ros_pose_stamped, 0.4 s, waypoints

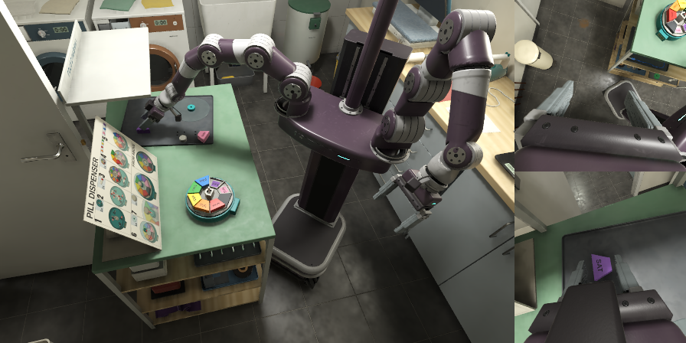R 309 -760 57, 44 -56 -70, -79 -61 0, 52. L 350 258 308, 33 -28 -90, -64 -77 1, 94. Base. Camera 912 165 1009, -54 -30 -79, -54 84 4
right_pose: {position: {x: 0.3085, y: -0.7596, z: 0.0566}, orientation: {x: 0.827, y: -0.409, z: 0.348, w: 0.169}}
right_gripper: {position: 0.0520}
left_pose: {position: {x: 0.3496, y: 0.2581, z: 0.3082}, orientation: {x: 0.918, y: -0.329, z: 0.208, w: 0.080}}
left_gripper: {position: 0.0940}
base: {forward: 0.0000, left: 0.0000, turn_left: 0.000}

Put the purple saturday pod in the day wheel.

right_pose: {position: {x: 0.3166, y: -0.7709, z: 0.0358}, orientation: {x: 0.827, y: -0.407, z: 0.348, w: 0.168}}
left_pose: {position: {x: 0.3496, y: 0.2580, z: 0.3081}, orientation: {x: 0.918, y: -0.329, z: 0.208, w: 0.081}}
base: {forward: -0.0001, left: 0.0000, turn_left: 0.000}
